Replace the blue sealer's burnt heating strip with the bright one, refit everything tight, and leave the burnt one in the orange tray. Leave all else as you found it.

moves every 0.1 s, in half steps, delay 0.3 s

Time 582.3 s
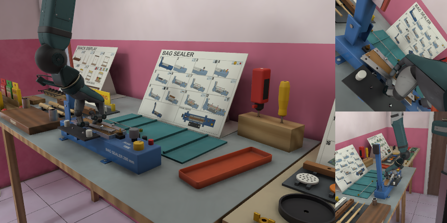C516 R442571455501600496565503576005t518530606i518558608m507543574e435430443

Rm500500497
Rt500502499m500500497
hold
R500498500m500500497
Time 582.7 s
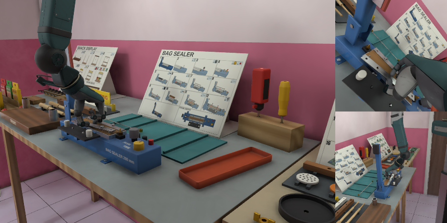C516 R442571455501600496565503576004t518532606i519559608m507544570e435430443

R500496500
R500494500
R500492500m500501498
R500490500
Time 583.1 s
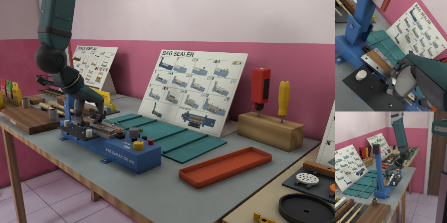C516 R442571455501600496565503576004t518532607i519559608m507544567e435430443

R500490500
R500492500
hold
hold
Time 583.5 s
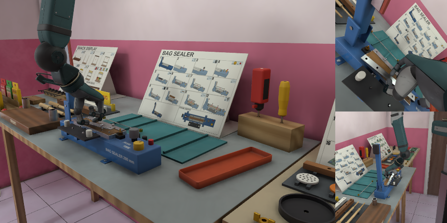C516 R442569455501600496565503576004t518532607i519559608m507544564e435429443

hold
R500486500
R504474503
R518474516
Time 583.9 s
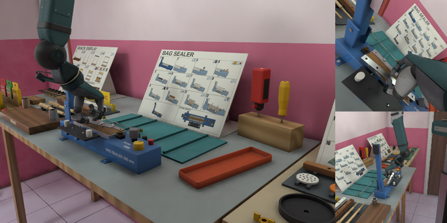C516 R442569455501600496565503576004t518532607i519559608m507545564e435428443

R534482530
R548490546
R556496553500502500500
R559500556
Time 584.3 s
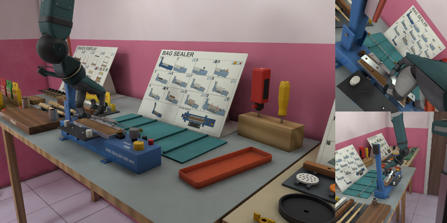C516 R444565457501600496565503576004t518532607i519559608m507545564e435424442

R558500557
R555502560
R551504562500498500500
R547506566
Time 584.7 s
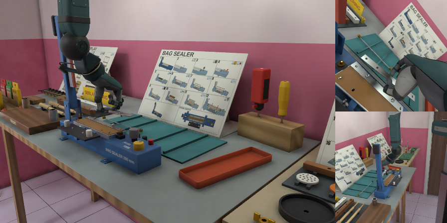C516 R456564468501600496566503575004t518532607i519559608m507545564e436422442

R541508569500498500500
R536512572503498501500
R530516572
R521520574504500500500
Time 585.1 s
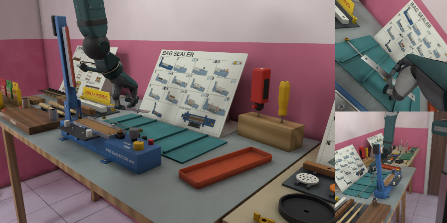C516 R467566483500600495565504576004t518532607i519559608m507545564e435427443

R515524575507500501500
R511526575507500501500
R508528574507502501500
R504530565505502502500
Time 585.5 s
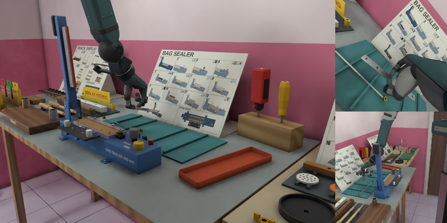C516 R472569496499600497564503577004t518532607i519559608m507545564e433434445

R502532552505500502500
R502532537
R498528523
R498518510
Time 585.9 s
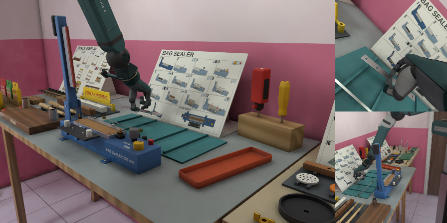C516 R474576511497600501565501576004t518532607i519559608m507545564e429451446

R499506503
hold
hold
R500510500
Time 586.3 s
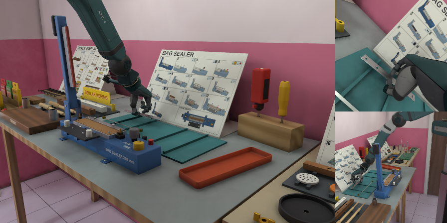C516 R473580514497600502564500577004t518532607i519559608m507545564e427458446

R500520500
R500524500
R500520500
R500512500
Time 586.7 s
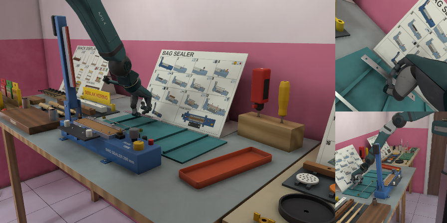C516 R474581514497600502564500577004t518532607i519559608m507545564e427459445

hold
hold
Rt499502498i500497499
R500500500t500501500i500499500
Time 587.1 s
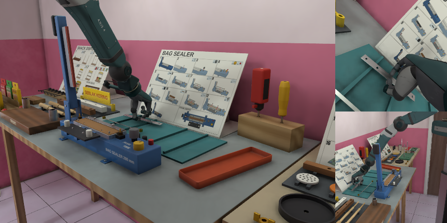C516 R474585514497600502564500577004t518532607i519559608m507545564e425464444

Rt500499500i500501500
Rt500496500i500503499
Rt500494500i500506500
Rt500496500i499506500m500499504
Rm500500506
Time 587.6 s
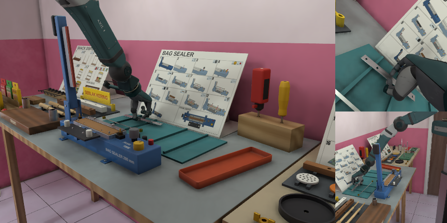C516 R474585514497600502564500577005t518532607i518559608m507545564e425465444

Rm500500506
Rm500500506
hold
Rm500499503
